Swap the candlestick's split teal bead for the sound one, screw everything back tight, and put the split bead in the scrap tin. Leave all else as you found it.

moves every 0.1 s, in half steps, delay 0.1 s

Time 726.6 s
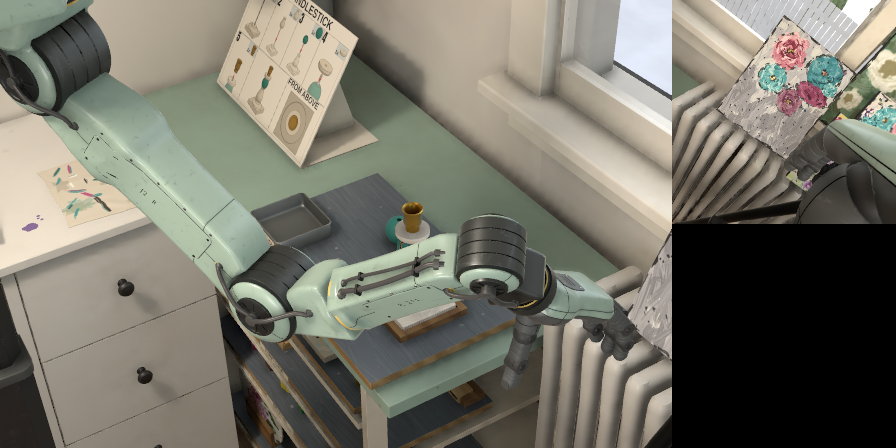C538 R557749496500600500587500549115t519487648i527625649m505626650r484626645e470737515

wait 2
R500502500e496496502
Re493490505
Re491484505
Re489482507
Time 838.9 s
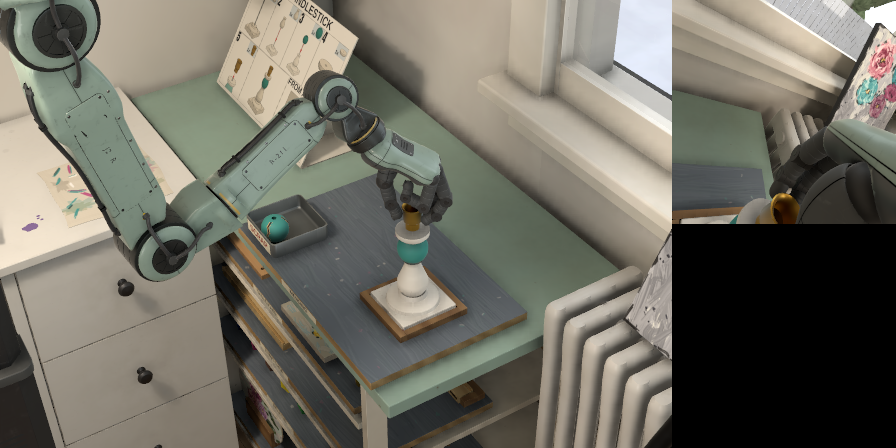C538 R518782615500600499600500497031t520530649i531580650m508580650r487552568e421756569

R500500500503432500500t500501500i500501500r500499506
R500500500503434500500t500501500r500499506
R500502500502434501500r500499507
R499502502500432500500m501500500r500498505
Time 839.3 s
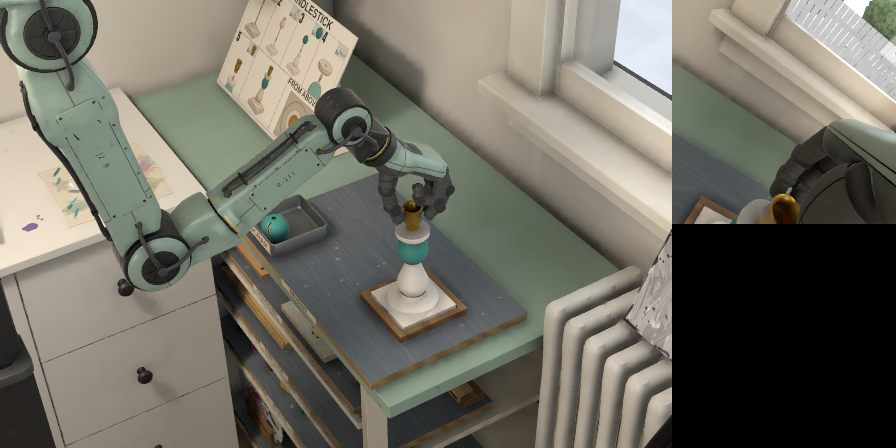C538 R518782615500600500591500541032t520530649i531581650m508581650r487551573e420757565

R500500500500430500500r500498505
R500498500502430501500
R500500500502426501500
R500500500502422501500
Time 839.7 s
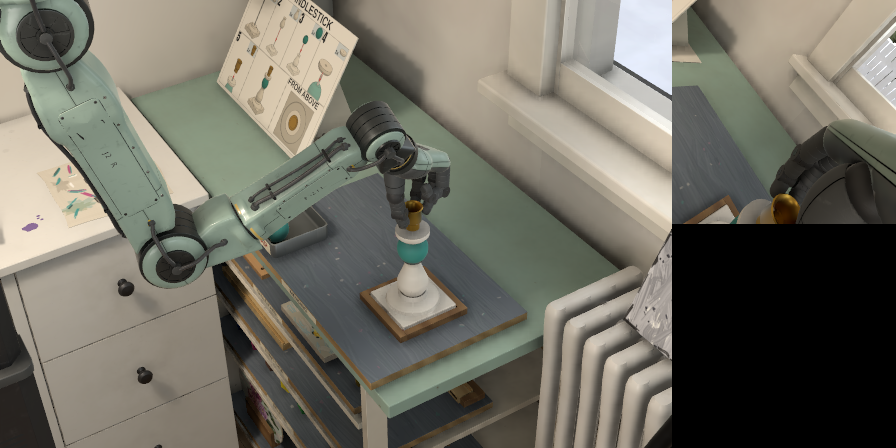C538 R518782615501600499552500585032t520531649i531581650m509581650r487548580e427755564

R500500500500420503500
R500500500500414503500
R500500500500410503500
R500498500500418503500
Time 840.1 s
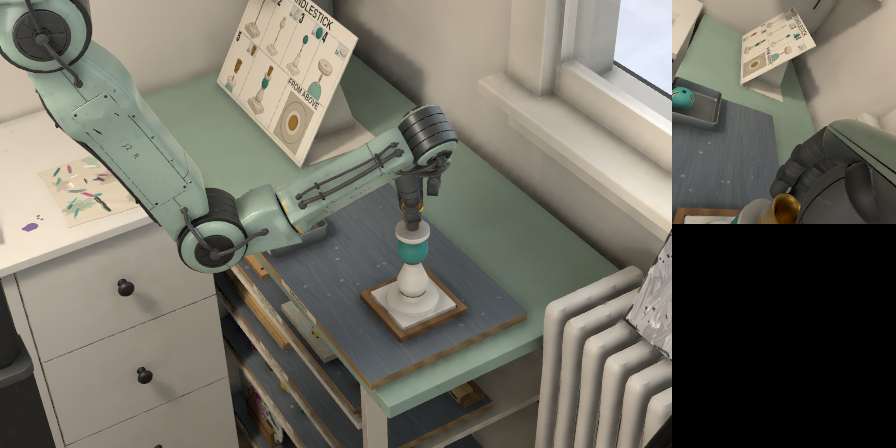C538 R518782615501600500491500600032t520531649i531581650m509581650r487548580e442750566

R500498500500430503500
R499498502499456502500
hold
hold
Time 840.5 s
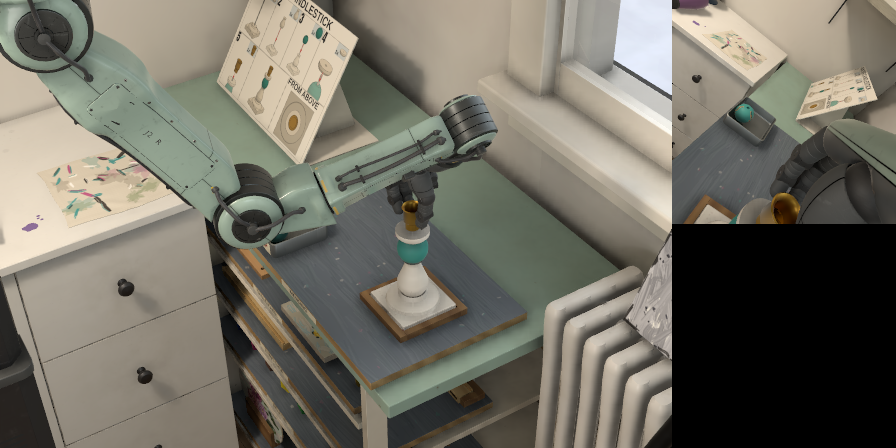C538 R518782615501600500451500587032t520531649i531581650m509581650r487548580e456743570

hold
Rt500502500i500499500m500498500
R502500501500502500500t500505500i500496500m500495500
R502500501500504500500t500505500i500492500m500495500
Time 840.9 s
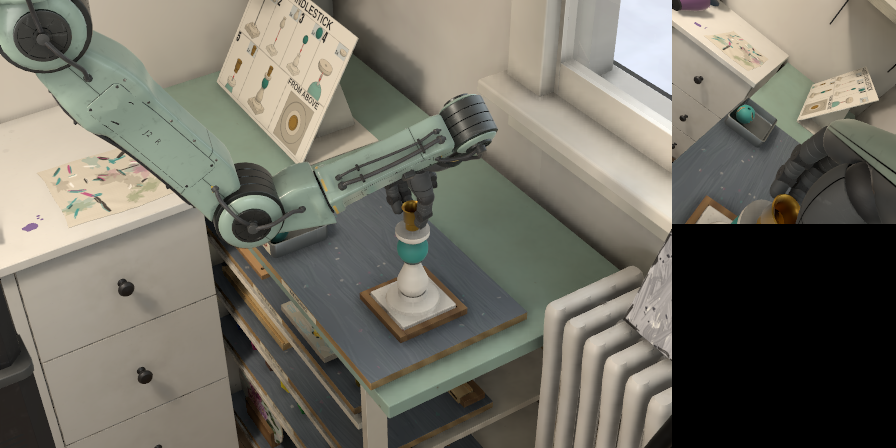C538 R518782615500600500451500587030t520531649i531581650m509580650r487548580e456743570

R500500500500506500500t499500500i500495500m500495500
R498500499500510500500t499501500i499500500m500499500
R498500499500520500500t500508498i499499499m499497499r500500499
R500500500500544500500t501514497i499496499m499495498r500500496
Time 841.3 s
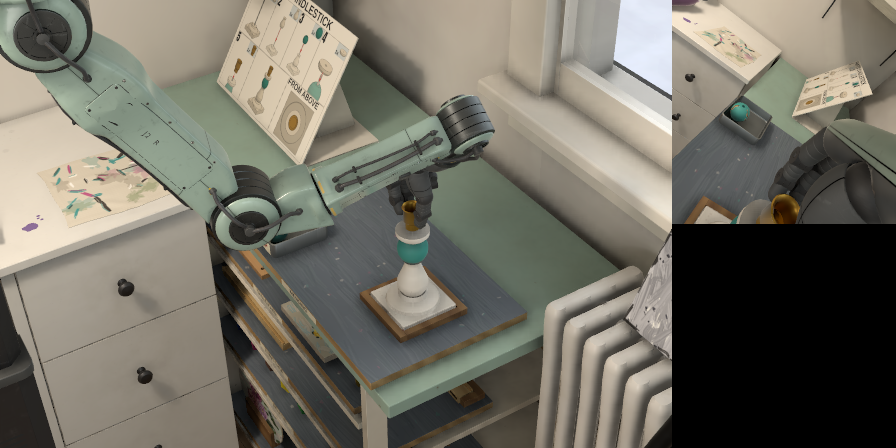C538 R518782615500600500457500590026t519532649i531577650m509577650r487548580e455743570

R500500500500568500500t502513497
R498500499500582500500i499495499r500500496
R499500502500588500500t503513497i499494498m500495498r500500497
R499500502501586498500t503514496m500494497r500500497
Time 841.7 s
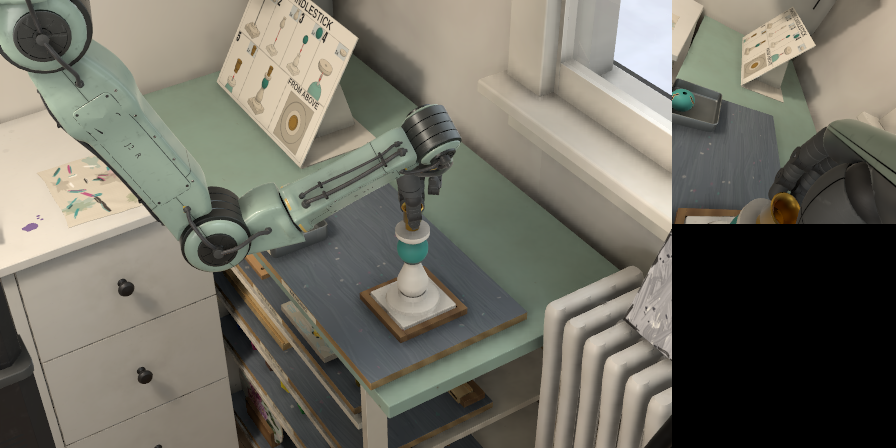C538 R518782615499600500508501600023t519535649i531577650m508576650r487548575e444750566

R499500502501580498500t503515496i499493498r500500497
R499500502500576497500r500501497
R499500502498574499500r500501497
R499500502498570499500
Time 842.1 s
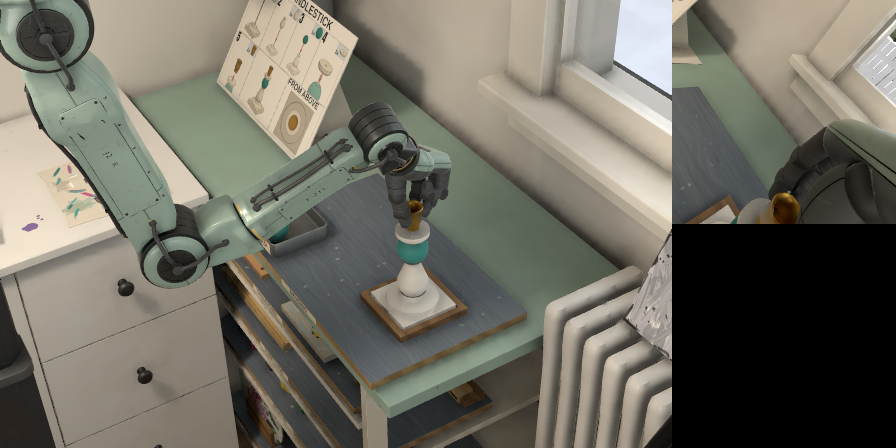C538 R518782615499600500558500581022t519535649i531576650m508576649r487549572e428755564

R500500503500568497500r500501497
R500500503500568497500
R500500503500568500500
R500500503500568500500t504515496r499502499
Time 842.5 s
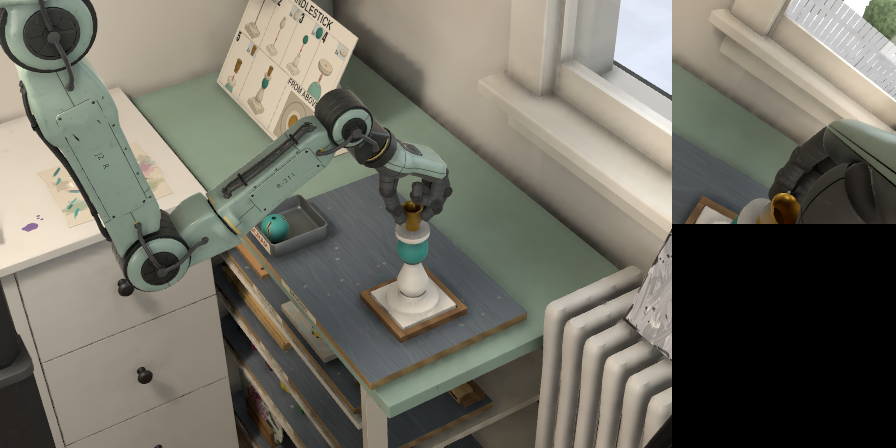C538 R518782615500600500591500541022t518535648i531576650m508576649r487550568e420757564

R502500501498568499500
R502500501497568500500
R500500503497572500500
R502500501498574499500
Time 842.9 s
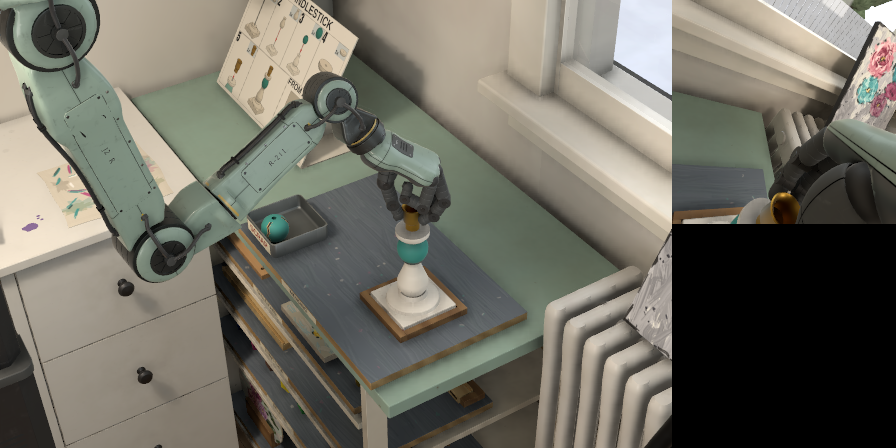C538 R518782615500600501599500484022t519535649i531577650m508576649r486552567e421756569

R502500501499580502500
R502500501499584502500
R502500501497576500500
R502500501497564500500
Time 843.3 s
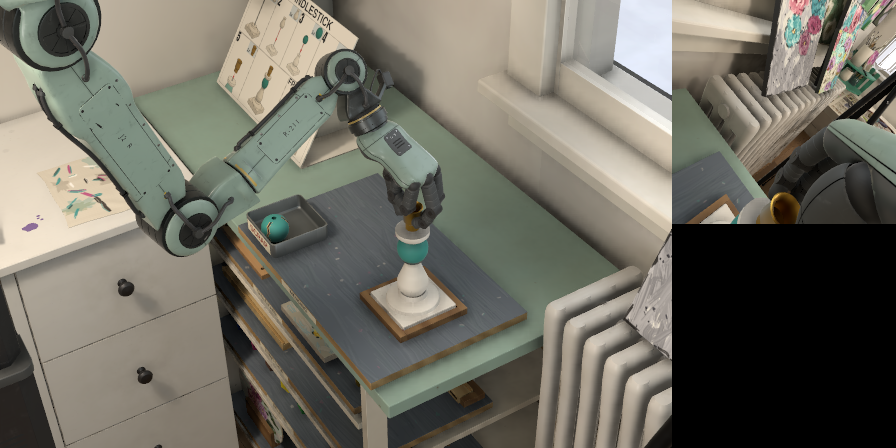C538 R518782615501600501572500431022t519535649i531576650m508576649r486552567e429753578

R502498501499540502500
hold
hold
R503500500499496502500t503512497i499494498m500495498
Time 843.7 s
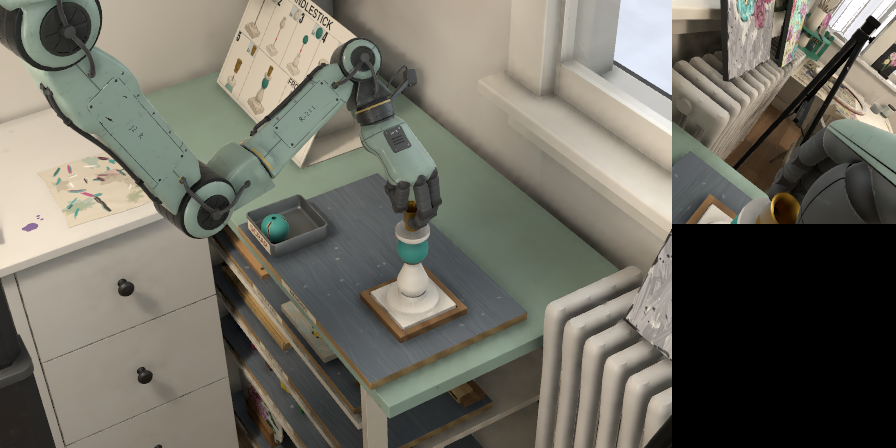C538 R518782615500600500554500416022t519535648i531577650m508576649r486552567e435749584

R503500500499486502500t501504499i500498499m500498499
R500500500500456500500t500499500i500501500m500501500
R502500501500428500500
R500500500500418500500i500501500m500501500
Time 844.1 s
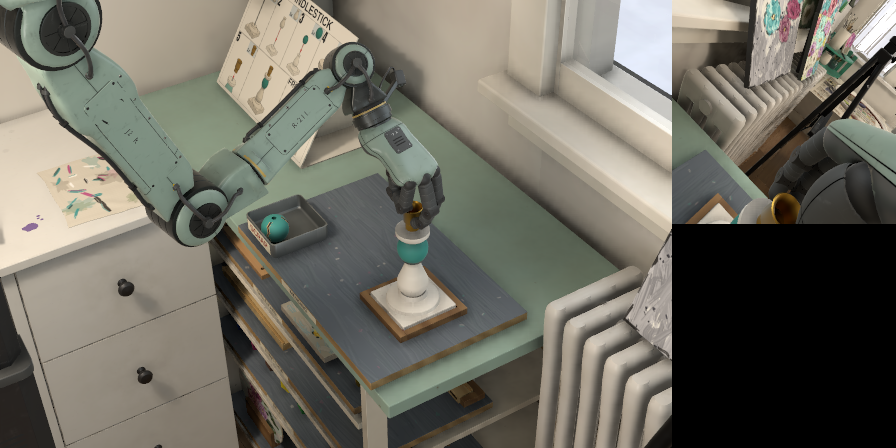C538 R518782615500600500572500430025t519533649i531578650m508577649r486552567e432751582

R498500499501418498500t499500500i500501500m500501500
R498500499501422498500t500498500i500503500m500503500
R500500500501426498500
R500500500501430498500t500498500
